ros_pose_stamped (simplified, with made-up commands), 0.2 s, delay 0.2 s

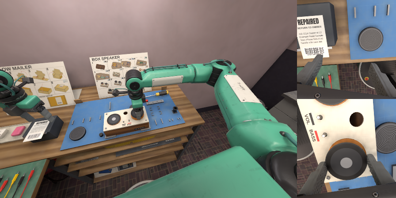R 501 -83 111, 1 0 -100, 100 -8 1, 72. L 539 343 181, -1 0 -100, -33 -94 0, 84. Base. Camera 133 -25 566, 68 -23 -70, -32 -95 0
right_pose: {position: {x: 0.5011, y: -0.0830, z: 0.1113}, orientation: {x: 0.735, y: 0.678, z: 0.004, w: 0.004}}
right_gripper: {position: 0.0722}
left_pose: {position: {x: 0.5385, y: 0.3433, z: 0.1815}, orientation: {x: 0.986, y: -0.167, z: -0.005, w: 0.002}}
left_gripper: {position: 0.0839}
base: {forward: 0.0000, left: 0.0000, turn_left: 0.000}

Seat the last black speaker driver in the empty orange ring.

right_pose: {position: {x: 0.5014, y: -0.0828, z: 0.1012}, orientation: {x: 0.735, y: 0.678, z: 0.008, w: 0.000}}
right_gripper: {position: 0.0626}
left_pose: {position: {x: 0.5385, y: 0.3432, z: 0.1815}, orientation: {x: 0.986, y: -0.167, z: -0.005, w: 0.001}}
